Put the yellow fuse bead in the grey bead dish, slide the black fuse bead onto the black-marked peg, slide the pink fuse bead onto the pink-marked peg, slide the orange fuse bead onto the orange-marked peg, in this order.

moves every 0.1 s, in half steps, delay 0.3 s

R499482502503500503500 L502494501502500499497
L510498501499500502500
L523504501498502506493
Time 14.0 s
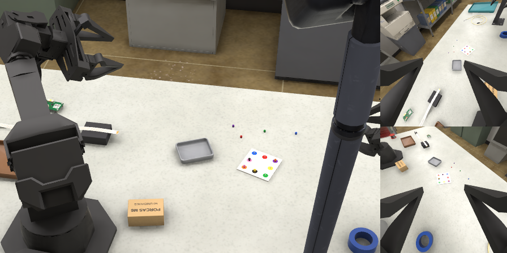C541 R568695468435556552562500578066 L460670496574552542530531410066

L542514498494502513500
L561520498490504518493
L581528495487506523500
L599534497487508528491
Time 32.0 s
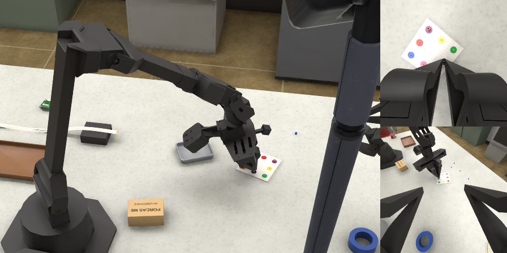C541 R568695468435556552562500578066 L529740487530595503504501400004

hold
hold
hold
hold
hold
hold
L505498497
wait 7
L509490498
L513484500
L513482500
hold
hold
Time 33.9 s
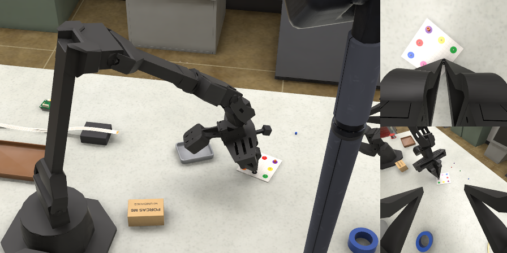C541 R568695468435556552562500578066 L530740487530595503504501400004

hold
hold
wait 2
L509490505
L508492507
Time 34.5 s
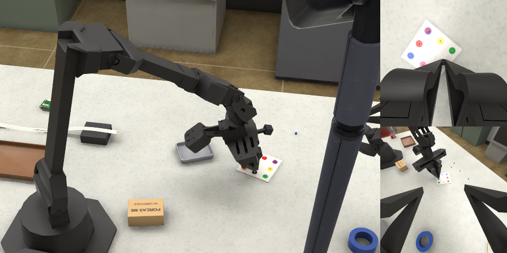C541 R568695468435556552562500578066 L530739487530595502504501400004

L508494507
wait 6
L508490507
hold
hold
L506490506
hold
hold
hold
hold
hold
L508494507
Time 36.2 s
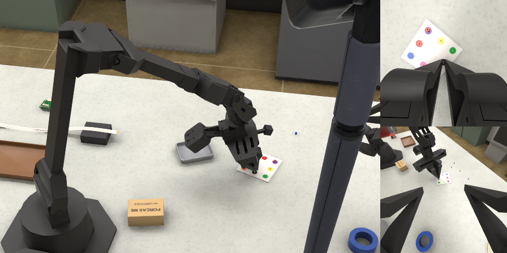C541 R568695468435556552562500578066 L530740487530596502504501400004

L508496509
L510500509
L512500510
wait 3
L510492507
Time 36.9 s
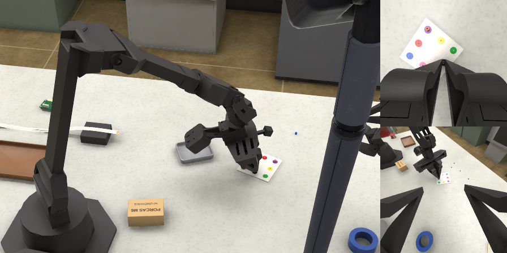C541 R568695468435556552562500578066 L530741487529596502504501400004

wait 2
L510490507501500496510
L510488507
L510486507
hold
L508484507
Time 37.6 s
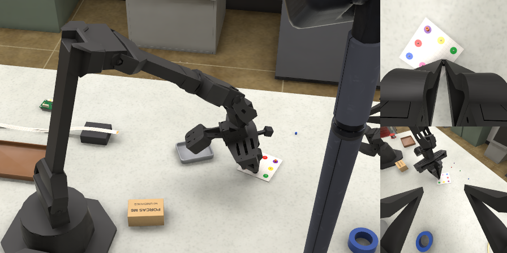C541 R568695468435556552562500578066 L530741487530596502504501400013

L509482505
L511472503
L513462504
L513450504
L513440504
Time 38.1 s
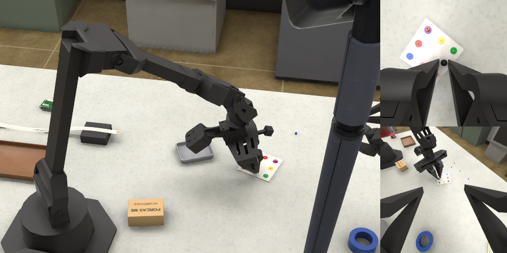C541 R568695468435556552562500578066 L530741487529596502504500400014

L508430507
L502428513505498491500
L488440517
L477456522505494491500
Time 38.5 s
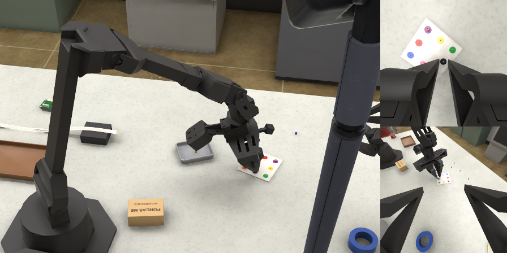C541 R568695468435556552562500578066 L530738487527596500504499400014

L473472521505496491500
L476482516
L488494511
L495504509
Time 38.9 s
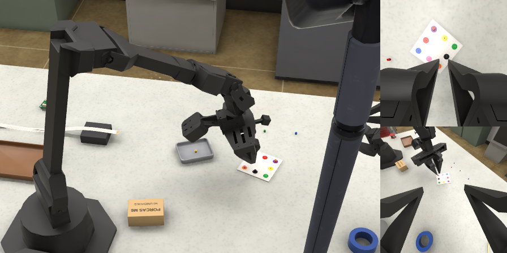C541 R568695468435556552562500578066 L526735489528596501506500400014

L500508506
L503510505
L501510502
L501510502
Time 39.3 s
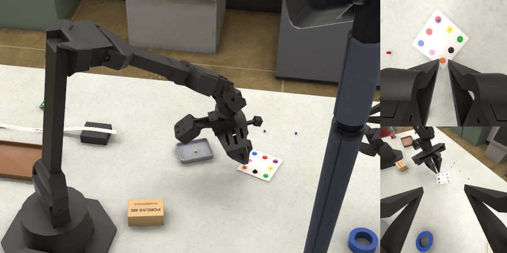C541 R568695468435556552562500578066 L525737490530595503506501400014

hold
hold
hold
hold
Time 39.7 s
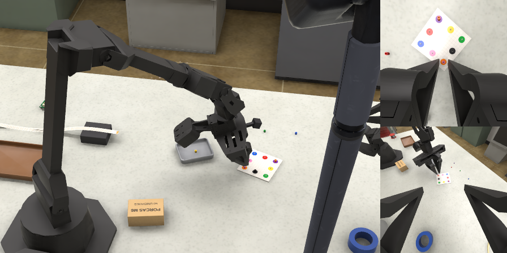C541 R568695468435556552562500578066 L525738490531595503506501400014

hold
L504502501
L506506502
L508506502
L510504503
hold
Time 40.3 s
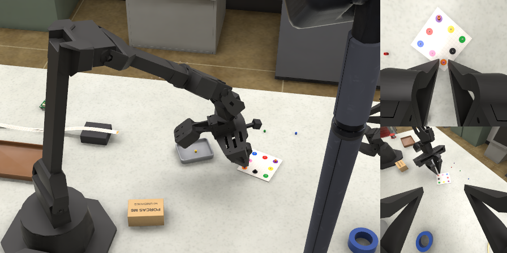C541 R568695468435556552562500578066 L525740490530595503506501400014

L510496503501500498486
L510492503
L510488503
hold
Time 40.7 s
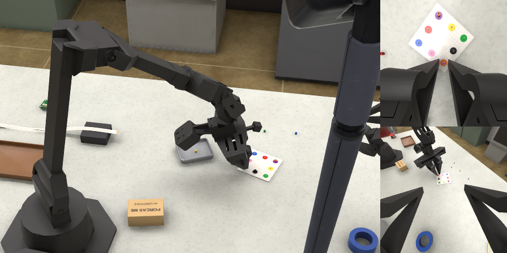C541 R568695468435556552562500578066 L525741490530595503506501400012

hold
hold
L511476505
L510464507
L512450508
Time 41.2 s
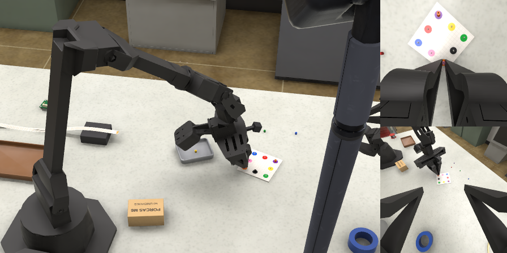C541 R568695468435556552562500578066 L525741490529596502506501400004

L514440510504500495500
L516432515
L517428520
L519442529
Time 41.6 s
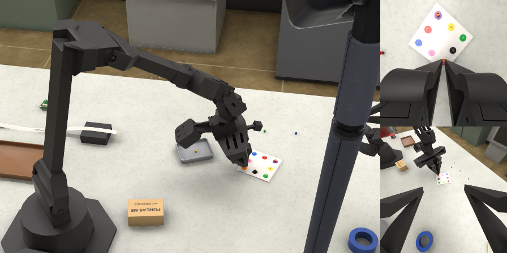C541 R568695468435556552562500578066 L525739490527596501506499400004

L521458534
L519470533
L517484526
L514504517
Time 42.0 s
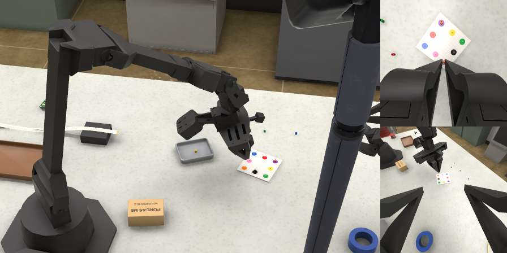C541 R568695468435556552562500578066 L526735493528596501506500400004

L513520512
L512524510
L510522507
L505516506
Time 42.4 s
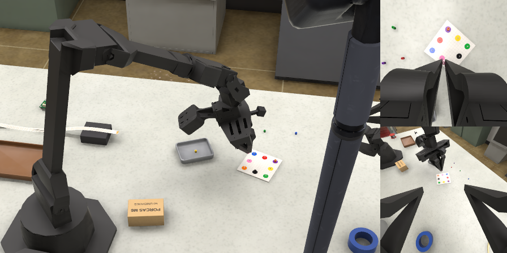C541 R568695468435556552562500578066 L527736495530595503506501400004

L501510502
hold
hold
hold
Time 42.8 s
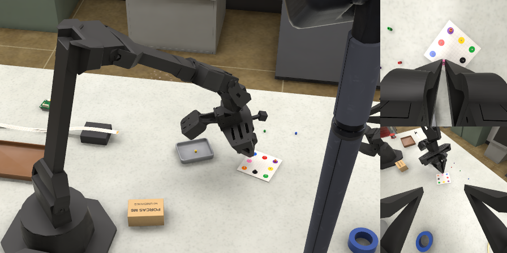C541 R568695468435556552562500578066 L528738496530595503506501400004

hold
hold
hold
L501500502
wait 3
L503498503
hold
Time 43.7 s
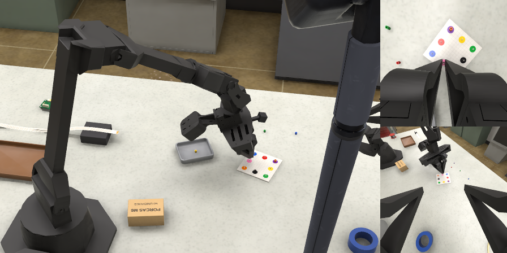C541 R568695468435556552562500578066 L528739496530595503506501400004

L505498504
L505498506
hold
hold
hold
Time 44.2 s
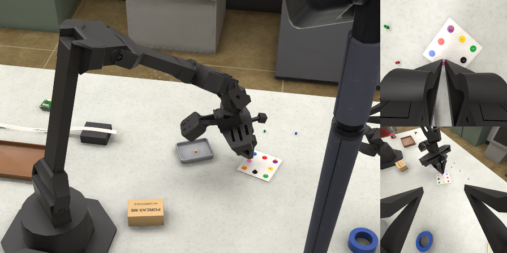C541 R568695468435556552562500578066 L528739496530595503506501400004

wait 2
L506496506
L508498507
L510500507
L510500507
hold
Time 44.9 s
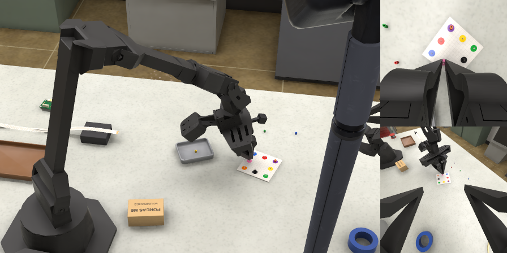C541 R568695468435556552562500578066 L528740496530595502506501400004

hold
L510494507
hold
hold
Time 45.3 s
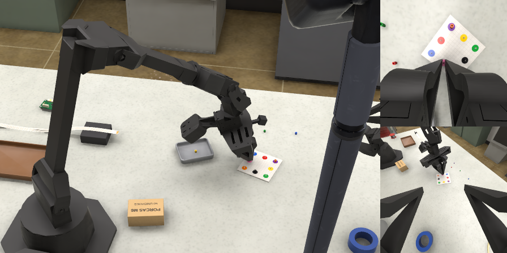C541 R568695468435556552562500578066 L528741496530596502506501400004

L508492507501500496510
L508490507
L508488507
L508486507
